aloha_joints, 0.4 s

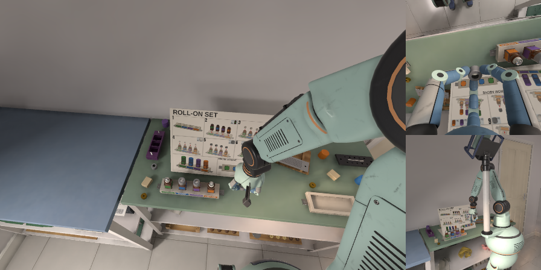R joints -19 16 139 -10 18 -23, 315 99 942, 7 -1 -100, 62 78 3, 22, tips 0 -16 146, 18 11 146, -16 10 147. Torso joints 316. Base. Camera 43 218 1562, 62 7 -78, 11 -99 0
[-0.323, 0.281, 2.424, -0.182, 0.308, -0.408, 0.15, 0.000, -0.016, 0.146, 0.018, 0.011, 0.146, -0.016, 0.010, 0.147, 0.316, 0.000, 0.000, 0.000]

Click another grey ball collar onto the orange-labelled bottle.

[-0.552, 0.333, 2.298, -0.169, 0.401, -0.322, 0.05, 0.000, -0.009, 0.143, 0.010, 0.006, 0.143, -0.009, 0.005, 0.143, 0.316, 0.000, 0.000, 0.000]
